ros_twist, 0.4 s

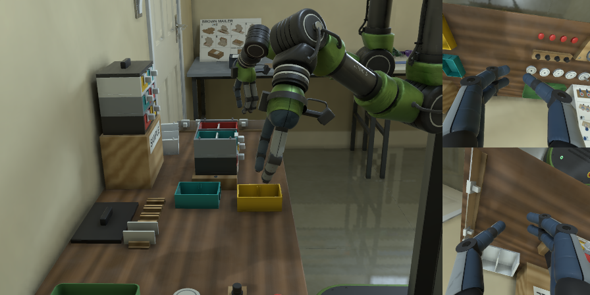R 462 -296 130, 5 -9 -99, -48 87 -10, 36, tips 0 -27 146, 12 26 147, -12 26 146. L 412 423 216, 25 0 -97, -2 100 -1, 21, tips 0 20 145, 12 -19 147, -12 -19 147. Base. Camera 440 1188 542, 6 -94 -35, -100 -6 -3

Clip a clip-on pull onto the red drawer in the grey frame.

right_twist: {linear: {x: 0.004, y: -0.199, z: -0.072}, angular: {x: -0.05, y: -0.02, z: -0.69}}
right_gripper: {position: 0.036}
right_thumb: {thumb_x: 0.000, thumb_y: 0.000, thumb_z: 0.000}
right_index: {index_x: 0.000, index_y: 0.000, index_z: 0.000}
right_middle: {middle_x: 0.000, middle_y: 0.000, middle_z: 0.000}
left_twist: {linear: {x: 0.000, y: 0.000, z: 0.000}, angular: {x: 0.00, y: 0.00, z: 0.00}}
left_gripper: {position: 0.022}
left_thumb: {thumb_x: 0.000, thumb_y: 0.000, thumb_z: 0.000}
left_index: {index_x: 0.000, index_y: 0.000, index_z: 0.000}
left_middle: {middle_x: 0.000, middle_y: 0.000, middle_z: 0.000}
cmd_vel: {linear: {x: 0.000, y: 0.000}, angular: {z: 0.000}}
